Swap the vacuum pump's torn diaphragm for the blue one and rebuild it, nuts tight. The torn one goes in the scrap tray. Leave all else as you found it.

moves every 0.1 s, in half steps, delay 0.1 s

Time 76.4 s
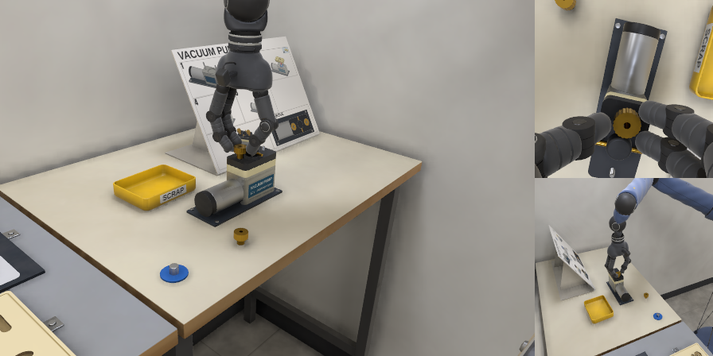C524 R490576460500600500421500562020t500478676i515522678m485521678e598474460

R501498496500504500500t500499500i500496500m500495500
R501498496500498500500i500499500m500496500
R498498499500466500500t500506498i500496498m500496498
R500498500500430500500t500513495i500491496m500491496e498486493
R501498498500410500500t500518493i500488495m500488495
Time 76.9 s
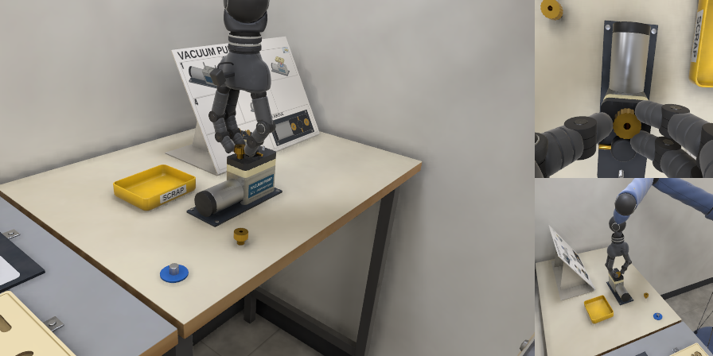C524 R490577460500600500414500551015t500480676i515519677m485516677e598471459

R500496497501406498500t500516494m500490496
R500496497501406498500i500488496m500489496e496480489
R498496499500406500500
R498496499500406500500i500487496e496480489
R500496497500406500500
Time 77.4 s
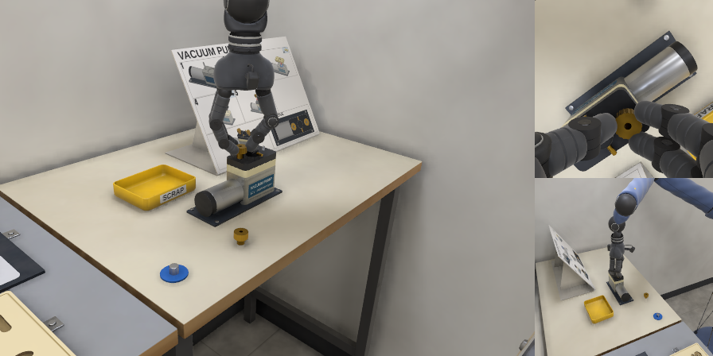C524 R490577461500600500407500464012t500482676i515518677m485515677e597465456

R500496497503406500500e493478487
R500496497503406500500
R498496496500404500500e491478485
R500498497500402500500
R500498497501402498500e488474483
